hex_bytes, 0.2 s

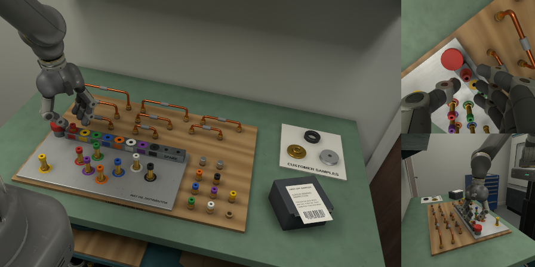R -303 660 793, 8 99 7, 76 -11 64, 25, tips 0 -25 176, 30 23 178, 0 23 178, -30 22 178. Base. Camera 758, 6 65 75, 100 -9 0

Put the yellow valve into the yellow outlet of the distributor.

6D589D7AA800800800D57800800800800800800800800800800800800800800800
